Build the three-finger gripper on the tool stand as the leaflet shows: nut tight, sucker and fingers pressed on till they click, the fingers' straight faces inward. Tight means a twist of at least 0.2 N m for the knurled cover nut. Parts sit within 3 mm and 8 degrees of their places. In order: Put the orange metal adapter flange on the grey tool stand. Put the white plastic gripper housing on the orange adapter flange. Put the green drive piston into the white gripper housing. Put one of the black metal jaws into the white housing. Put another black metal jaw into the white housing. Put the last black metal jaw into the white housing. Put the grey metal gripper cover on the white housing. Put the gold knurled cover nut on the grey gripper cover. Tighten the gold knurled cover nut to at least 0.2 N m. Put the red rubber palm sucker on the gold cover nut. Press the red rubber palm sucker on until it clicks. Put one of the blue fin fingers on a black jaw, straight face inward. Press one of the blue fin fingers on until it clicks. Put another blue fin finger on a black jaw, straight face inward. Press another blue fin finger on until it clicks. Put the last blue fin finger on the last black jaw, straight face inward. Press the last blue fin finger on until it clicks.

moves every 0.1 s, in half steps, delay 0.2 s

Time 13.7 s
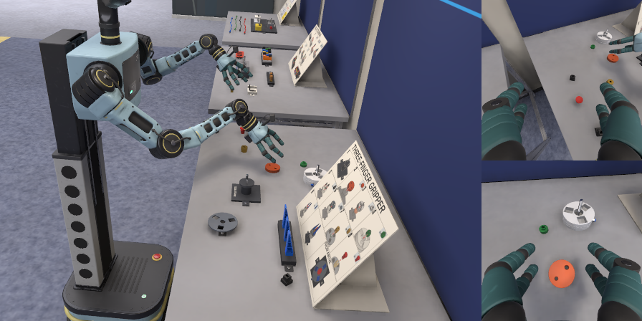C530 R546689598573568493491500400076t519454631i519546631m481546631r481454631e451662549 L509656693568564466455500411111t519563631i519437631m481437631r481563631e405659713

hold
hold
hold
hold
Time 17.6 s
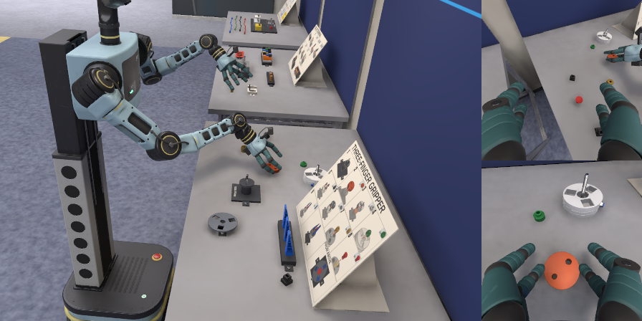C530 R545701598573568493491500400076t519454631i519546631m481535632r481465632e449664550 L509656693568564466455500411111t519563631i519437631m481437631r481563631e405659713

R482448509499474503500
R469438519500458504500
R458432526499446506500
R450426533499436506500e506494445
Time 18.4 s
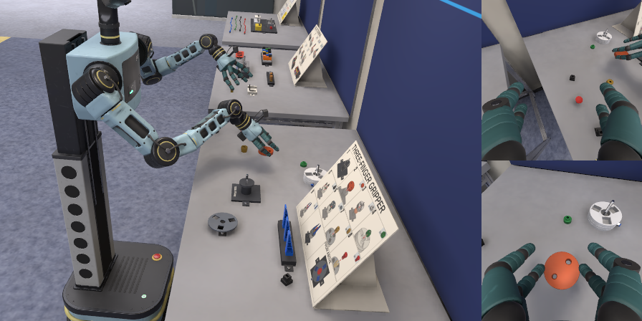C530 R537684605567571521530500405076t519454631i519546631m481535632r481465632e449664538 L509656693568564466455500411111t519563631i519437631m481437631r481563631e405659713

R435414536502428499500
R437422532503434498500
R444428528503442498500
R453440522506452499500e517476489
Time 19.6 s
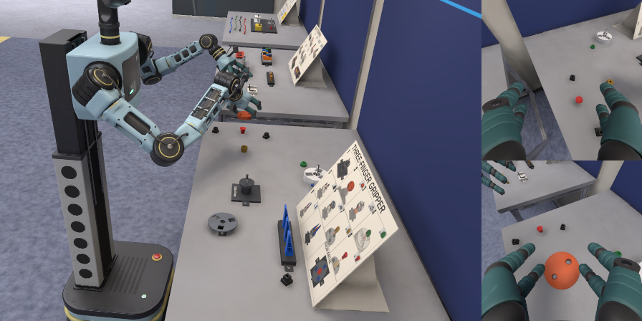C530 R515656618532568565590500456076t519454631i519546631m481535632r481465632e455656530 L509656693568564466455500411111t519563631i519437631m481437631r481563631e405659713

B502495500
B506487501
B510477502
R501500490 B514467503
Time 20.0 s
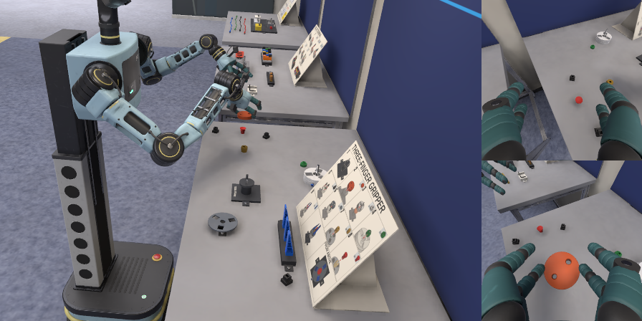C530 R515656618532568565590500456076t519454631i519546631m481535632r481465632e455656529 L509656693569564466455500411111t519563631i519437631m481437631r481563631e406659712

B517459503
B520452503
B523446504
B525441505
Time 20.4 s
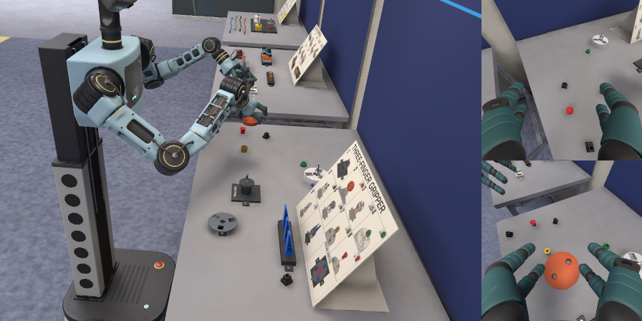C530 R521656603532568566590500456076t519454631i519546631m481535632r481465632e460656516 L515656678569564467456500410111t519563631i519437631m481437631r481563631e410659699

B526438505
B527436505
B527436505
B527438505
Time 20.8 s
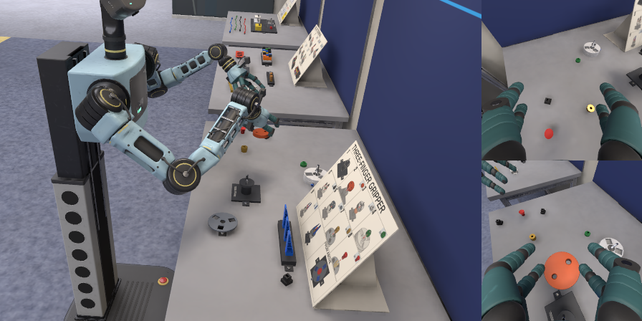C530 R530656579531568566591500458076t519454631i519546631m481535632r481465632e471656493 L523656654569564467457500410111t519563631i519437631m481437631r481563631e418659675

B525441504
B523445504
B521450504
B518458503
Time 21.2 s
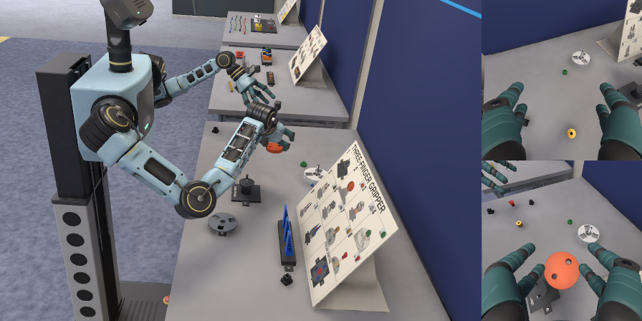C530 R541656555530568567591501459076t519454631i519546631m481535632r481465632e483656467 L532656630570565468459500409111t519563631i519437631m481437631r481563631e427659648

B514466502
B511475502
B507485502
B503494501
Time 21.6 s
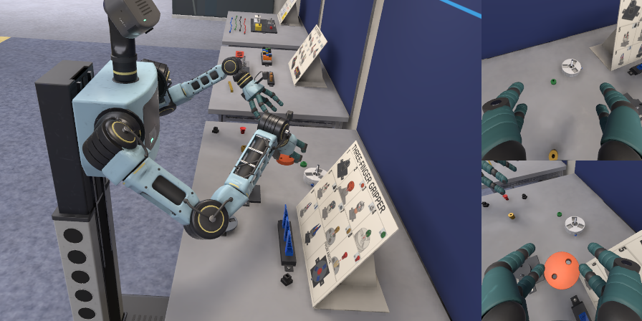C530 R548656538529568567592501460076t519454631i519546631m481535632r481465632e491656450 L539655613570565469459500409111t519563631i519437631m481437631r481563631e433659630

hold
hold
hold
hold
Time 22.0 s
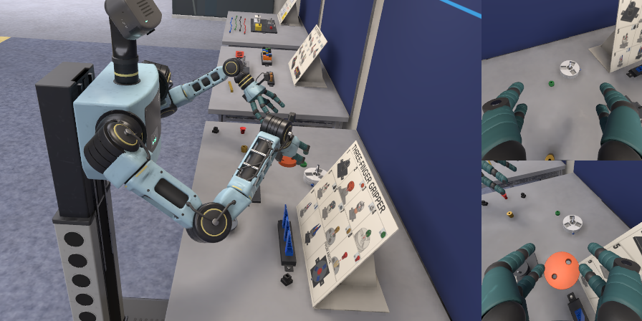C530 R548656537529568567592500460076t519454631i519546631m481535632r481465632e493656446 L539656612570564469460500409111t519563631i519437631m481437631r481563631e435659626

hold
hold
hold
hold
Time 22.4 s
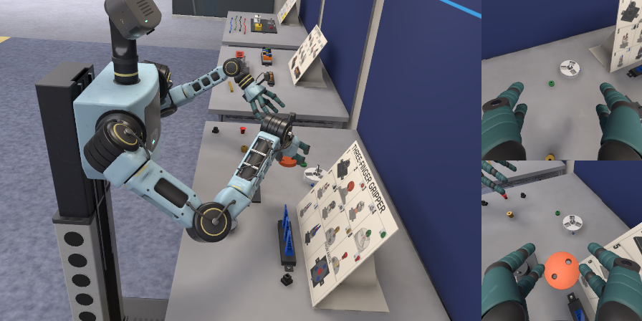C530 R549656537529568567592500460076t519454631i519546631m481535632r481465632e493656446 L540656612570565469460500409111t519563631i519437631m481437631r481563631e435659626

hold
hold
hold
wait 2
R493502500500496500500
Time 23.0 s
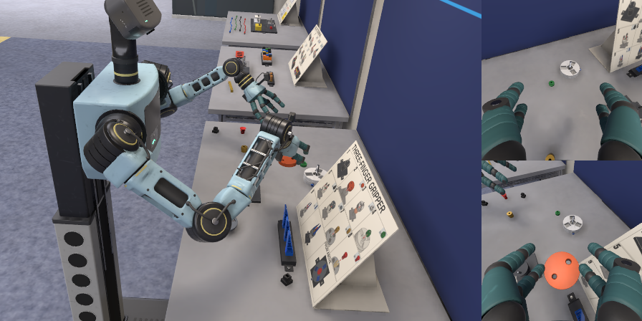C530 R549656537529568567592500460076t519454631i519546631m481535632r481465632e493656446 L539656612570564469460500409111t519563631i519437631m481437631r481563631e435659626

R488506503500488500500
R479514511500476500500
R467522518500464500500
R453532527500450500500
R445538532500438500500
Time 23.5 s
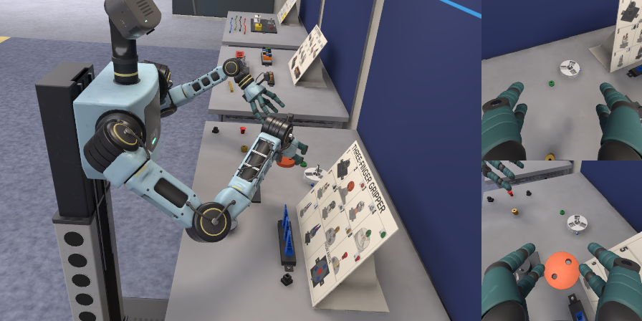C530 R546658538523568569595500468076t519454631i519546631m481535632r481465632e493656446 L539656612570564469460500409111t519563631i519437631m481437631r481563631e435659626

R438542536500430500500
R434544539500426500500
R433544540500424500500
R432542538500424500500
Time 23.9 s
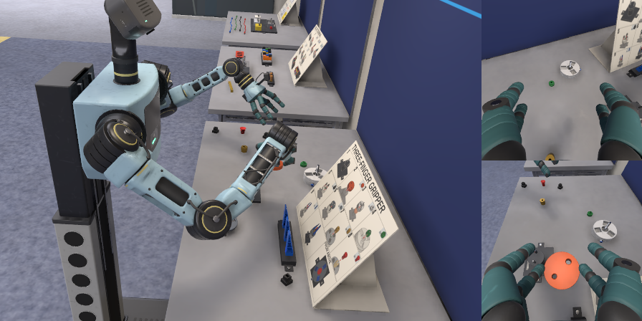C530 R537665544498569573600500503076t519454631i519546631m481535632r481465632e493656449 L539656612570564469460500409111t519563631i519437631m481437631r481563631e435659626

R435534536500428500500
R440530533500432500500
R449524527500442500500
R457524522500450500500
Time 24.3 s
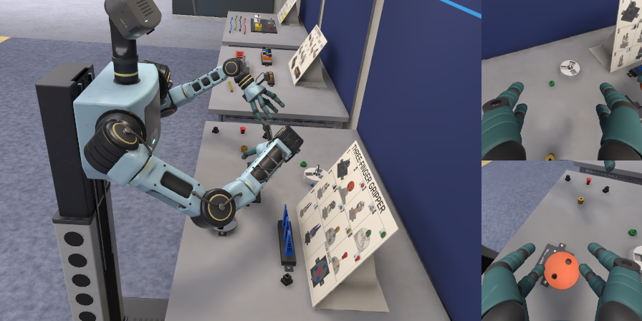C530 R525672551467568565589500545076t519454631i519546631m481535632r481465632e494654458 L539656612570564469460500409111t519563631i519437631m481437631r481563631e435659626

R467528516500464500500
R476534510500474500500
R486532504
R493526500
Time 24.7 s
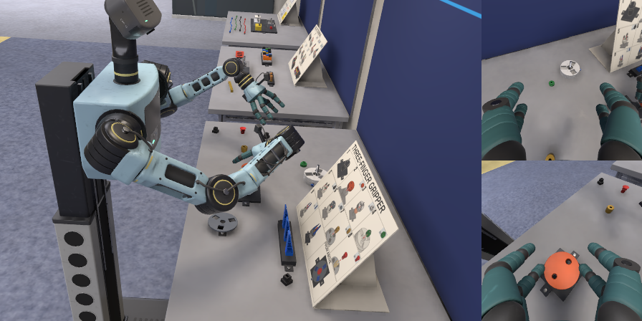C530 R518677555450568553573500568076t519454631i519546631m481535632r481465632e496651467 L539656612570564469460500409111t519563631i519437631m481437631r481563631e435659626

R496516498
hold
R499502498
hold
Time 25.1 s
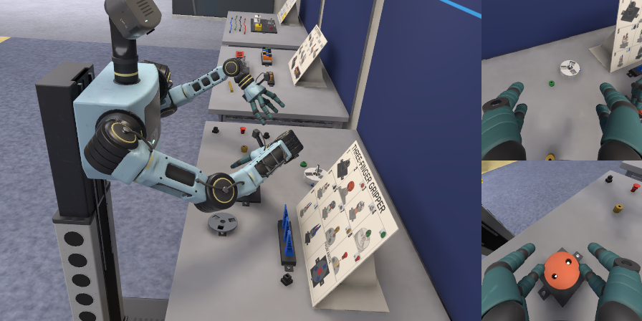C530 R517681555448568551570500571076t519454631i519546631m481535632r481465632e495651470 L539656612570564469460500409111t519563631i519437631m481437631r481563631e435659626

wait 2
R496500498
R496504498501498497500
R496506500500498496500
R496508500
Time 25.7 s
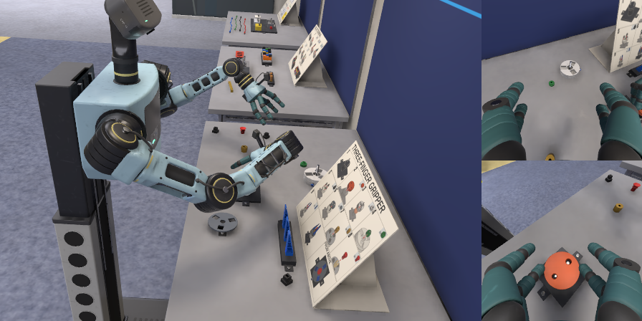C530 R517681555448568551570500571076t519454631i519546631m481535632r481465632e495651470 L539656612570564469460500409111t519563631i519437631m481437631r481563631e435659626

R496508500501500497500
R497510499501500497500
R499510498
R498510497
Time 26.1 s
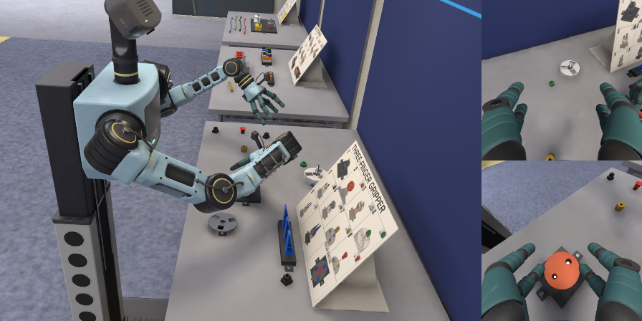C530 R517683556449569551570499572076t519454631i519546631m481535632r481465632e494652470 L539656612570564469460500409111t519563631i519437631m481437631r481563631e435659626

R498512497
R499512498
R499512498
R499510498
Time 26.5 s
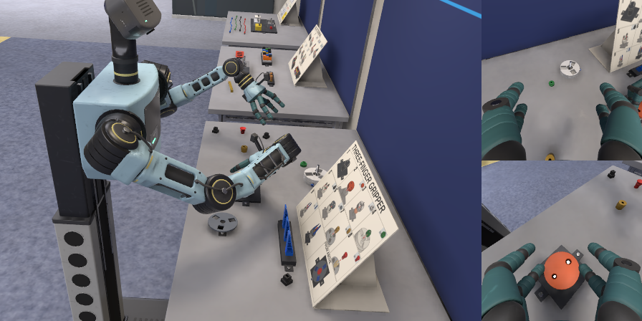C530 R517685556449569551570499572076t519454631i519546631m481534632r481465632e494652470 L539656612570564469460500409111t519563631i519437631m481437631r481563631e435659626

R499512498
R499512498
hold
R498504497
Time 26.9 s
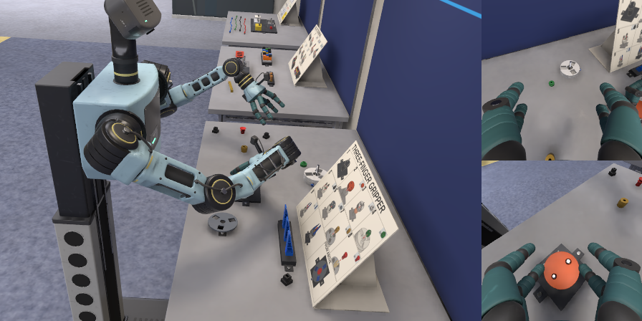C530 R517687556449569551570499572076t519454631i519546631m481534632r481465632e494653470 L539656612570564469460500409111t519563631i519437631m481437631r481563631e435659626

hold
hold
Rm500509500r500491500
Rm500515499r500485499
Rm500515499r500485499
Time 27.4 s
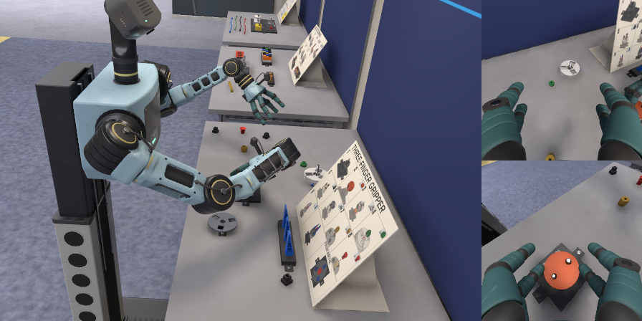C530 R517688556449569551570499572076t519454631i519546631m481534632r481465632e493653470 L539656612570564469460500409111t519563631i519437631m481437631r481563631e435659626

R497500499m500515498r500485498
Rm500507499r500493499
Rm500502500r500498500
Rr500502500
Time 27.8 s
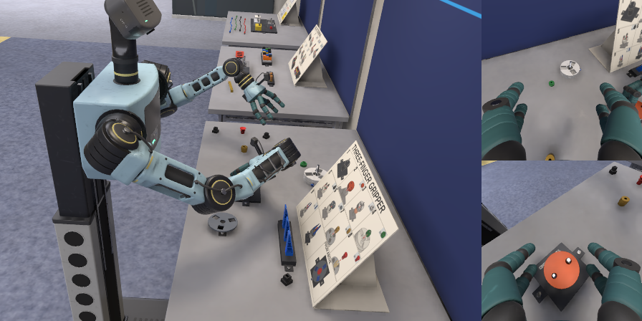C530 R517688556449570551570499572076t519454631i519546631m481548631r481451631e493653470 L539656612570564469460500409111t519563631i519437631m481437631r481563631e435659626

hold
hold
R498486497t500511500i500489500m500487500r500511500 L505502492500496500500
R498474497r500513500 L517510485500490500500
R499460491500504500500t500511500i500489500m500488500r500512500 L535522473500482500500
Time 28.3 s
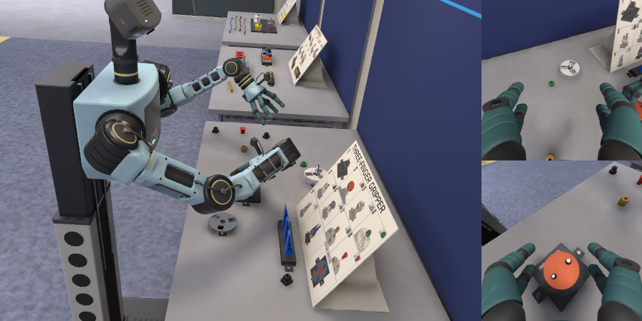C530 R517689556449570551570499572076t519454631i519546631m481550631r481450631e493653470 L539656612570564469460500408111t519563631i519437631m481437631r481563631e435659626

R501454483500510500500t500512500i500489500m500488500r500512500 L555534459500472500500
R509456461500524500500t500512500i500488500m500488500r500512500 L577550445500460500500
R516460436500538500500t500512500i500488500m500488500r500512500 L594560432500450500500
R523466405500554500500t500506500i500494500m500488500r500512500e480536381 L606568424502444499500e602540444
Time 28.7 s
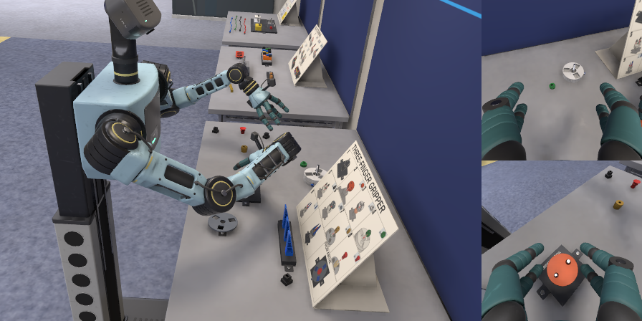C530 R517682554451570552572498569048t519469631i519533631m481536631r481464631e494653468 L546660607573565477471500404111t519563631i519437631m481437631r481563631e437659626

R528468383498566501500t500504500i500494500m500495500r500505500 L610568420501442497500
R533468364498574501500m500495500r500505500 L611564417502442496500
R537466355498576501500t500503499i500495499m500497499r500503499 L606558417502444496500
R539466351498574501500t500500499i500499500m500497500r500503500 L594550425502448496500
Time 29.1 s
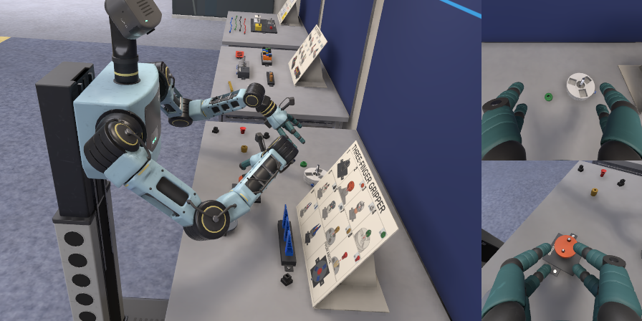C530 R522677539471571565590498543030t519478631i519524631m481524631r481475631e491658450 L565672597575566501502499400111t519563631i519437631m481437631r481563631e453664619

R541466350498570501500 L579542434502456496500
R542468349499570503500t500499500 L556542451502468496500
R542468349501570502500 L536544468501478497500
R542468349503570501500 L517538482501488497500
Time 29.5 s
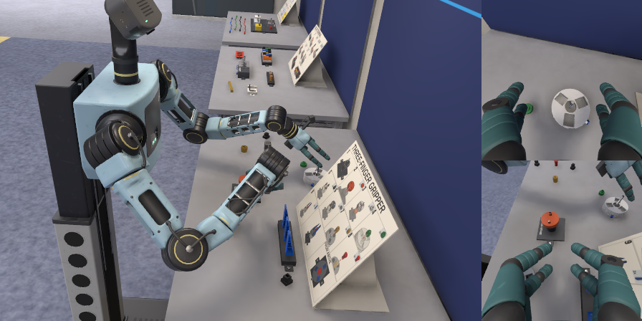C530 R530671514501571570600499500027t519478631i519521631m481522631r481478631e481661428 L581681586572565523531500405111t519563631i519437631m481437631r481563631e471669599

R542466351504570500500 L505530492
R540466352506570499500 L499518498e502500499
R539468355508568497500
R536470362507560496500
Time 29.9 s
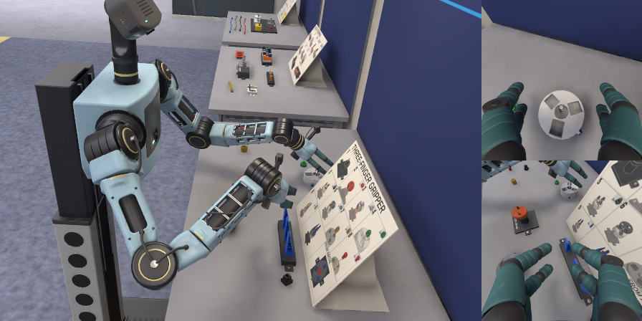C530 R538665489528570566592500460027t519478631i519522631m481521631r481478631e469658411 L584687582571564529538500407111t519563631i519437631m481437631r481563631e475670591

R533472376506554494500
R527476396506544494500
R522480418504536495500
R513486442502526496500
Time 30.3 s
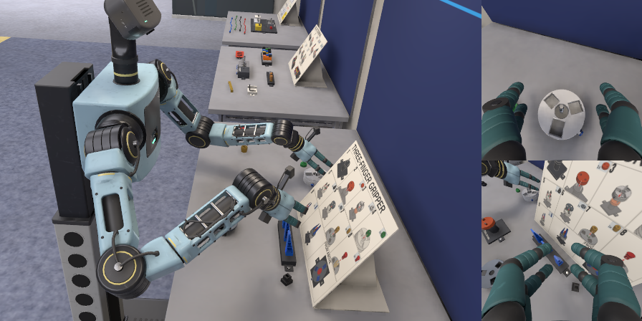C530 R545660466551566555573501432027t519478631i519522631m481521631r481478631e457652400 L584688583571564529538500407111t519563631i519437631m481437631r481563631e475670592

R509490461501518497500
R503494479
hold
hold
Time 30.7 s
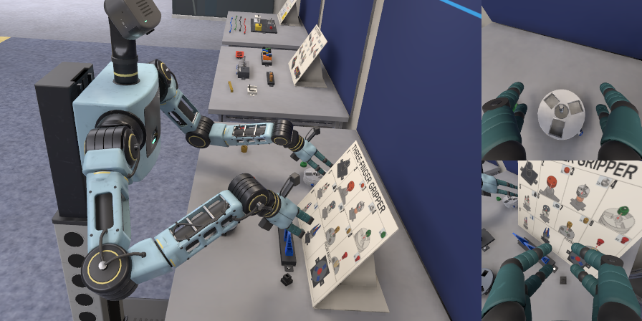C530 R548658456560564548562501422027t519478631i519522631m481521631r481478631e451649397 L584688583571564529538500407111t519563631i519437631m481437631r481563631e475670592

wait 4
R498500504
hold
hold
hold
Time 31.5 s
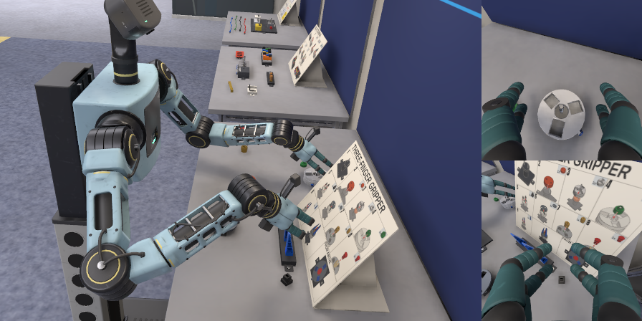C530 R548658455560564547561500421027t519478631i519522631m481521631r481478631e451649397 L584688583571564529538500407111t519563631i519437631m481437631r481563631e475670592

hold
L498504501
L498510501
L499520503
L501528502
L501534502
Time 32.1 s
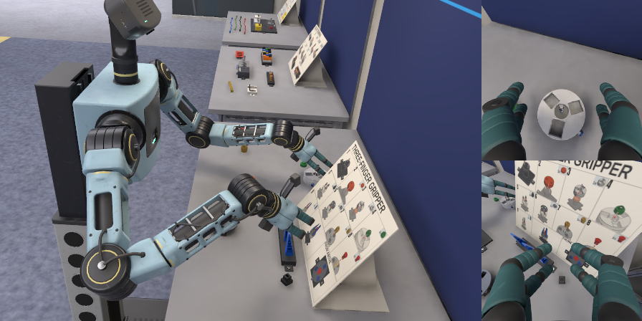C530 R548658455560564547561500421027t519478631i519522631m481521631r481478631e451649397 L584689583571564529538500407111t519563631i519437631m481437631r481563631e475670592

L498536501498500501500
L497534502
L497528502
L498520501500500500500
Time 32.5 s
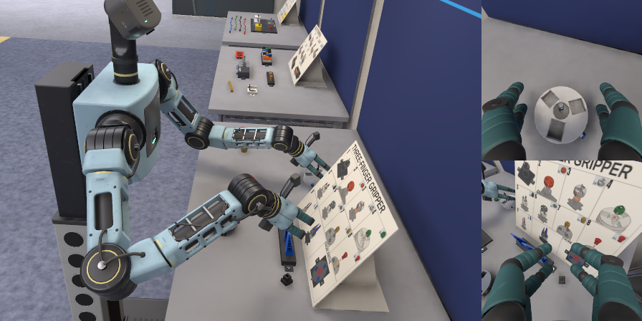C530 R548658455560564547561500421027t519478631i519522631m481521631r481478631e451649397 L585694583571564529538500407111t519563631i519437631m481437631r481563631e474671591

L498512501
hold
hold
hold
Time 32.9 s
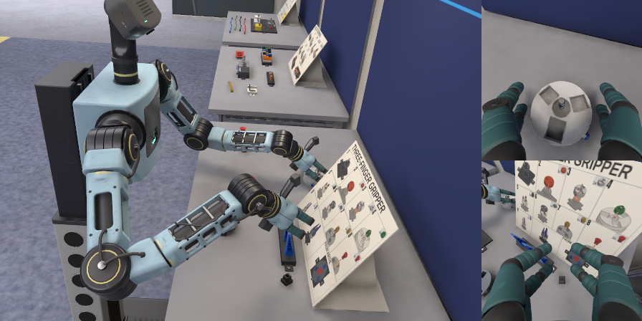C530 R548658455560564547561500421027t519478631i519522631m481521631r481478631e451649397 L585698583571565529538500407111t519563631i519437631m481437631r481563631e473671590

Lm500503500r500497500
Lm500510502r500490502
Lm500515504r500485504
Lm500515503r500485503
Lm500515502r500485502
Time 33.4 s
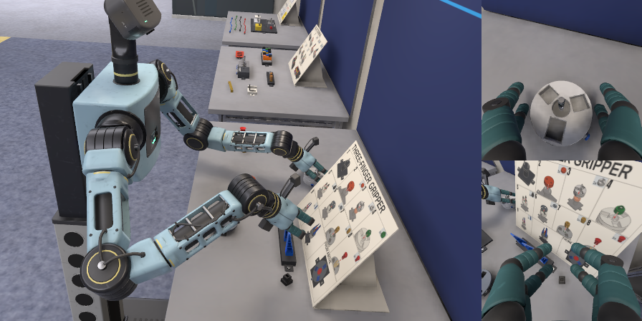C530 R548658455560564547561500421027t519478631i519522631m481521631r481478631e451649397 L585699583571564529538500407111t519563631i519437631m481441632r481559632e473671590

Lm500515502r500485502
Lm500515502r500485502
Lm500515502
Lr500485501
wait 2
L498488501
L498474501
L498444501e513490509
L498418501e519484512
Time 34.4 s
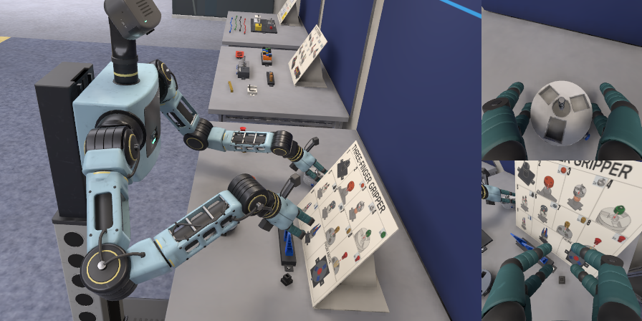C530 R548658455560564547561500421027t519478631i519522631m481521631r481478631e451649397 L585699583571565529538500407111t519563631i519437631m481448634r481551634e473671590

L498396501e527478509
L498386501e531476504
L497394499e532476502
L498410501
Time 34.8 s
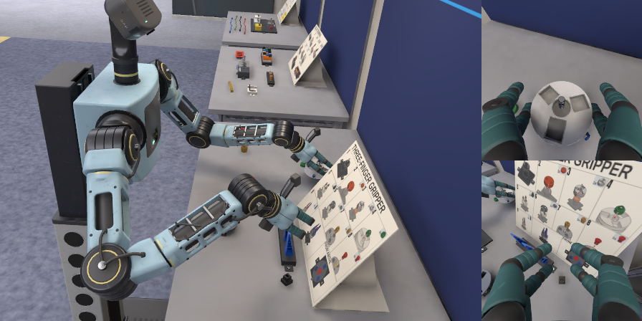C530 R548658456560564547561500421027t519478631i519522631m481521631r481478631e451649397 L585687583571564529538500407111t519563631i519437631m481448634r481551634e475669592

L498434501
L498456501
L497476499
L497488499
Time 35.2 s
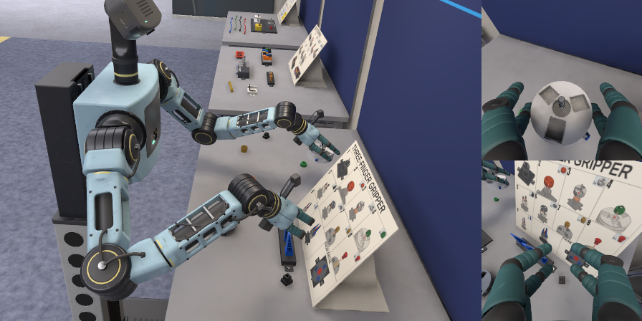C530 R548658455560564547561500421027t519478631i519522631m481521631r481478631e451649397 L585672583571564529538500407111t519563631i519437631m481448634r481551634e480666592

hold
hold
hold
R497498502
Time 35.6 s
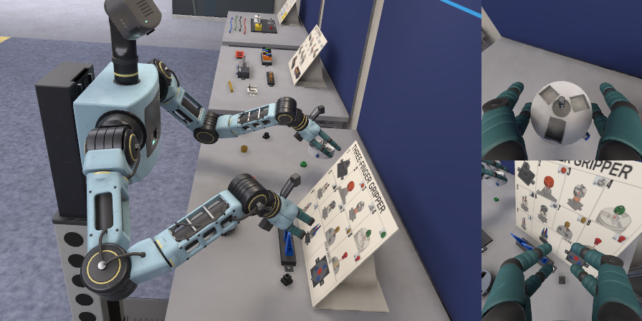C530 R548658455560564547561500421027t519478631i519522631m481521631r481478631e451649397 L585669583571564529538500407111t519563631i519437631m481448634r481551634e481665592

R497490502e502496503 L497490502e503490501
R497478502e502484503 L497478502e503478501
R498462501e502466503 L497462502e503462501
R497448499e503454501 L496446500e504450500
R497434499e507446500 L497434499e506442499
R496436500e506444501 L497434499e506442499
